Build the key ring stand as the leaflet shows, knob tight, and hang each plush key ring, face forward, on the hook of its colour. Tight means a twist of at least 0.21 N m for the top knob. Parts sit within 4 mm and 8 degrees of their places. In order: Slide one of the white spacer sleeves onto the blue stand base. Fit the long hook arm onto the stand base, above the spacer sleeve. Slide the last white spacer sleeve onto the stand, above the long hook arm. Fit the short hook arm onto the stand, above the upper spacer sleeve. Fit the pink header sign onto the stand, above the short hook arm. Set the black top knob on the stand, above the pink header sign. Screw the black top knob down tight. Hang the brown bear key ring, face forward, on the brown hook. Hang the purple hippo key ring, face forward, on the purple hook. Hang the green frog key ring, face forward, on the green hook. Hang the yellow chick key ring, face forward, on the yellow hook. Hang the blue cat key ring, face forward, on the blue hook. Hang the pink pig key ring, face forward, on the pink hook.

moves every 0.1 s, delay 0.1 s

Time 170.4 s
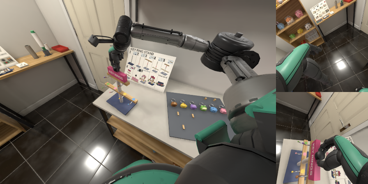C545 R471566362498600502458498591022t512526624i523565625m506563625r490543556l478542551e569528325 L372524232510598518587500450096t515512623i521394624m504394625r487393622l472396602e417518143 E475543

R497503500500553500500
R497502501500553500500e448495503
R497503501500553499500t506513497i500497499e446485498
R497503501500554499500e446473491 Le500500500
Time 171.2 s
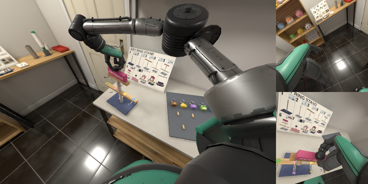C545 R471566361502600500594498534023t512527624i524565625m506563625r490543556l478542551e524513320 L372524232510598518587500450096t515512623i521394624m504394625r487393622l472396602e418518143 E475543

R499502504501541500500e454496476
R499501504501530500500e463503479
R499501504501517501500e476503487
R499501505501507501500
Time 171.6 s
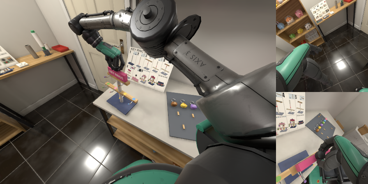C545 R471566361503600500599497490023t514528623i523566625m506564625r490543556l478542551e509513311 L372524232510598518587500450096t515512623i521394624m504394625r487393622l472396602e418518143 E475543

Rt507511498i499494499m500493498
hold
R499501504t506510499
Rt502504499i500497499m500497499
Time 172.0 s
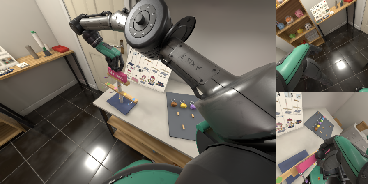C545 R471567361502600500599498488023t514528624i523567625m506564625r490543556l478542551e508513311 L372524233510598518587500450096t515512623i521394624m504394625r487393622l472396602e418518143 E475543

Rt499500500i500500499m500500499
Rt500499500i500501500m500501500
Rt500498500i500502500m500502500
Rt501498499i500502500m500502500
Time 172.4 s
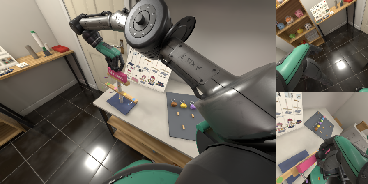C545 R471567361502600500599498488027t513526624i523568625m505567626r490543556l478542551e508513310 L372524232510598518587500450096t515512623i521394624m504394625r487393622l472396602e418518143 E475543

Rt501496500i500504500m500503500
Rt501493500i500505500m501508499r500498504l500499504
Rt501495500m501509499l500499503
Rt501497500i501503500r500498507l501498506
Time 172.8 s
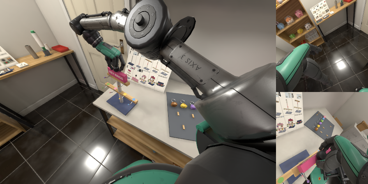C545 R471567362502600500599498488039t514520624i523573625m506574625r490541559l478541553e508513310 L372524232510598518587500450096t515512623i521394624m504394625r487393622l472396602e418518143 E475543

Rm500501500r500500504l500500503
R501500500500489500500t501499501r500500504l500500503
R501500500500473500500r500500502l500500502e524477508
R501499499500459500500r500500502e539475513
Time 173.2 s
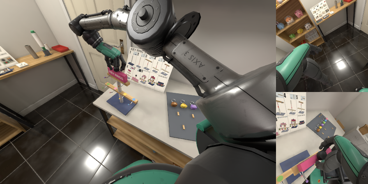C546 R471567362502600501600498507041t515519624i524575625m506575625r490541564l478540557e513508312 L372524232510598518587500450096t515512623i521394624m504394625r487393622l472396602e418518143 E475543

R500498499500449500500r500500502
R500498499500445501500l500500501e550478511
R500499498500444500500r500499501
R500500498500444500500
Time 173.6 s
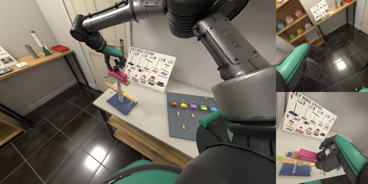C545 R471567362501600502565498576041t515519625i524575625m506575625r490541566l478540559e534499317 L372524232510598518586500450096t515512623i521394624m504394625r487393622l472396602e418518143 E475543

R501500498500444500500e554491503
R501500499500445500500l501499501
R501500499500445500500e554507502
R501500499499446501500
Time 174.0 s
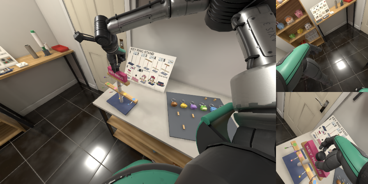C546 R471566361500600502487498599041t515519625i524575625m506575625r490540566l479539560e557498318 L372524232510598518587500450096t515512623i521394624m504394625r487393622l472396602e418518143 E475543

R502501500499448501500e544518501
R502501500500451500500
R501501501500455500500
R500501501500458501500
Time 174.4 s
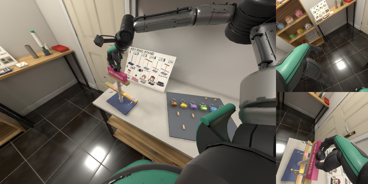C546 R471565361499600502423498564041t515519625i524575625m506575625r490540566l479539560e572506319 L372524232510598518586500450096t515512623i521394624m504394625r487393622l472396602e418518143 E475543

R500501501499458501500e506539511
R501501502499457500500e498549514
R502502502499454499500e485546513
R501502501500450499500
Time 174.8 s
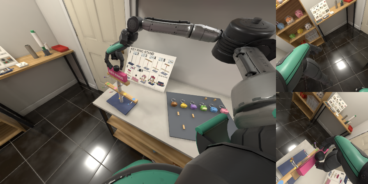C546 R472565361498600500400498505041t515519625i524575625m506575625r490540566l479539560e570524324 L372524232510598518587500450096t515512623i521394624m504394625r487393622l472396602e418518143 E475543

R499499500500447500500
R499499499500446500500
R499499499500450500500e441499504
R499499499500461500500
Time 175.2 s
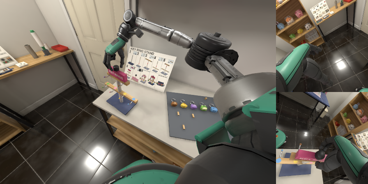C546 R472565361498600498420498440041t515519625i524575625m506575625r490540566l479539560e556529327 L372524232510598518587500450096t515512623i521394624m504394625r487393622l472396602e418518143 E475543

R500498500500473500500
R501499500500487499500e479494497
R500499500501496499500
R501500500
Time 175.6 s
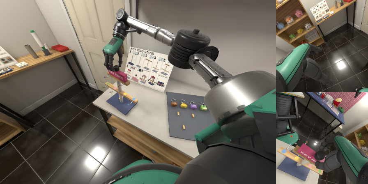C546 R471565361499600498444497417041t515519625i524575625m506575625r490540566l479539560e540526326 L372524232510598518587500450096t515512623i521394624m504394625r487393622l472396602e418518143 E475543

hold
hold
Rt500504499i500497500m500497500
Rt500505499i500496500m500496500
Rt500505500i500496500m500496500
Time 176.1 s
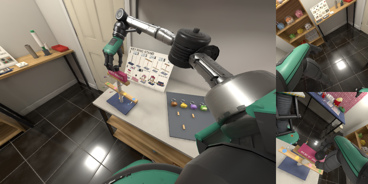C546 R472565361499600498444498417036t515521624i524572625m506573625r490540566l479539560e540526326 L372524232510598518587500450096t515512623i521394624m504394625r487393622l472396602e418518143 E475543

Ri500496500m500496500
Rt500503500i500496500m500496500
Rt500504500i500496500m500496500
Rt500504500i500496500m500496500
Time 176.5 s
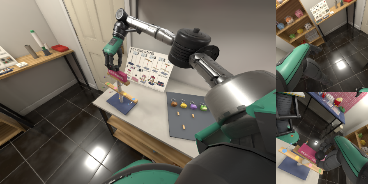C546 R472565361499600498444498417029t515525624i524568625m506569625r490540566l479539560e540526326 L372524232510598518587500450096t515512623i521394624m504394625r487393622l472396602e418518143 E475543

Rt500499500i499500500m500496500
Rt500502500i499499500m500499500
Rt500508498i499497499m500498499r500500498l500500498
Rt501511497i500495499m500497498r500500497
Rt500509498i500496499l501500497
R500500500500505500500t500509498i499495499m500495499r500500497l501501497
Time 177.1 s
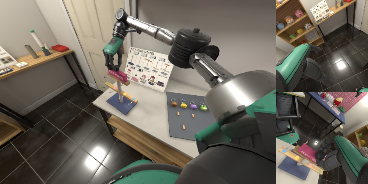C546 R472565361499600498444498417026t515527624i524567625m506567625r490540564l479539558e540526326 L372524232510598518587500450096t515512623i521394624m504394625r487393622l472396602e418518143 E475543

R500499500500518500500i499495499r500500497
R500500500500532500500l500500498
R500500500500544500500t501510498r500500497l500500498e554498499
R501500500500551501500i499495499l500500498
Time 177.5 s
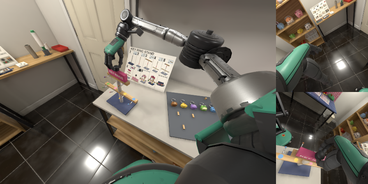C546 R471565361499600499414499449025t515526624i524567625m506567625r490540560l479539555e556527327 L372524232510598518586500450096t515512623i521394624m504394625r487393622l472396602e418518143 E475543

R501500500500552501500t501512497i499494499m500495498r500501497l500501498
R500500499500551501500t501512497m500494498l500501498e538485490
R499500499500549501500
R500500499500546501500t502512497r499501499
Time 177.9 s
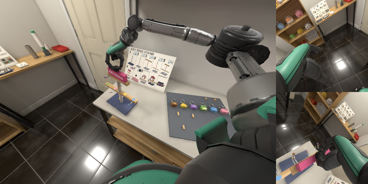C546 R472566361498600500401498513025t514527624i524566625m506567625r490541558l479540552e571524324 L372524232510598518587500450096t515512623i521394624m504394625r487393622l472396602e418518143 E475543

R500500499499545500500l500501499
R499500499499545500500e495480497
R499500499500547499500i499494498r500501499
R500500499500550499500
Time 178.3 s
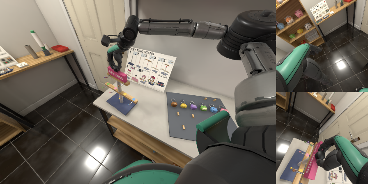C546 R471565361498600501437498578025t514527624i524566625m506567625r490541557l478542551e572514321 L372524232510598517587500450096t515512623i521394624m504394625r487393622l472396602e418518143 E475543

R500500500500553499500e462483504
R499500500500555499500
R500500500500555499500e446488502
R500499500499555499500
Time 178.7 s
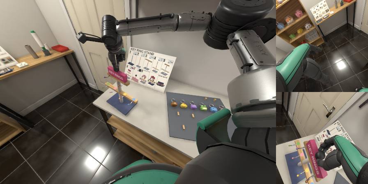C546 R471566361498600503512498599024t514527624i524566625m506567625r490542556l478542551e554508323 L372524232510598518587500450096t515512623i521394624m504394625r487393622l472396602e418518143 E475543

R500499500499555499500e444498497
R500500500499555499500
R500499500499554499500e448505491
R500499500499553499500t504513497r500501499
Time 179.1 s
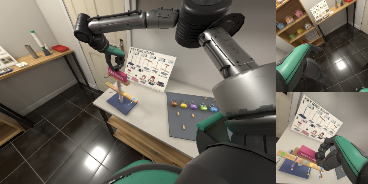C546 R472566361500600502580499560025t514527624i524566625m506566625r490542556l478542551e532509320 L372524232510598518587500450096t515512623i521394624m504394625r487393622l472396602e418518143 E475543

R500499500500547499500e456510488
R501499499500536499500e466504487
R500499499500523500500e476497487
R500498500500511500500
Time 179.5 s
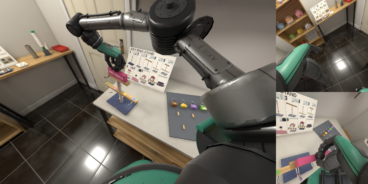C546 R472566361502600501600498510024t516527624i524566625m506566625r490543556l478542551e518511315 L372524232510598517587500450096t515512623i521394624m504394625r487393622l472396602e418518143 E475543

hold
R501499500
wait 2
Rt501507498i499496499m500496498
Rt500501500i500499500m500499500
Rt500499500i500501500m500501500
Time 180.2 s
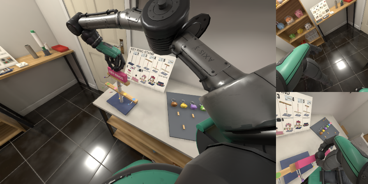C546 R471566361502600501600497507027t516525625i524567625m506567625r490543556l478542551e516511314 L372524232510598518587500450096t515512623i521394624m504394625r487393622l472396602e418518143 E475543

Rt500499500i500502500m500502500
Rt500499500i500503500m500503500
Rt500498500i500503500m500503500
Rt500494500i500506500m500506500r500499502l500499501
Rr500499504l501497503
Rt500496500m500504500r500497505l501498505
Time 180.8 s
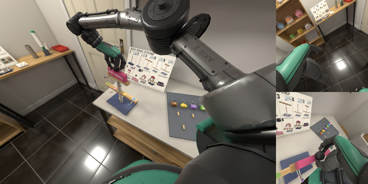C546 R472565361502600501600498507038t515520625i524573625m506573625r490542558l478540552e517511314 L372524232510598518587500450096t515512623i521394624m504394625r487393622l472396602e418518143 E475543

Rr500499506l500499503
R500500500500494501500l500500502
R500500500499481500500r500500504l500500502
R500499500500467500500
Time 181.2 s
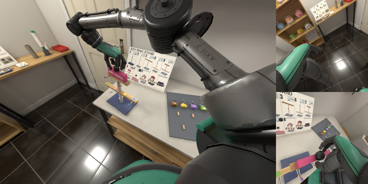C546 R471566361502600501598498520041t515518624i524574625m506575625r490541563l478539556e520508315 L372524232510598518587500450096t515512623i521394624m504394625r487393622l472396602e418518143 E475543

R501499499500455500500r500500502e536473503
R501499499500449500500l500500502
R501500499500447500500r500500501
R500500499500446500500e550489504
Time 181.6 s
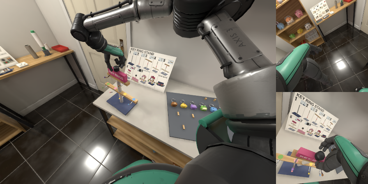C545 R472566361501600502560497580041t515518624i524574625m506575625r490540565l478539558e537499317 L372524232510598518587500450096t515512623i521394624m504394625r487393622l472396602e418518143 E475543

R500500499500446500500l501500501
R500500499499447500500e553501502
R500500499499447501500
R501500500500447501500e548514501
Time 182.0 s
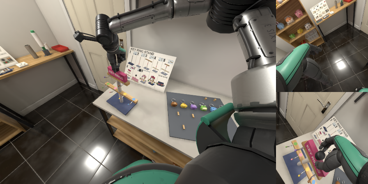C546 R471565361499600502484498599041t515518624i524574625m506575625r490540566l479539559e559499318 L372524232510598518586500450096t515512623i521394624m504394625r487393622l472396602e418518143 E475543

R501501500500449501500
R501500501500452501500
R501501502500454500500
R501501502500456500500
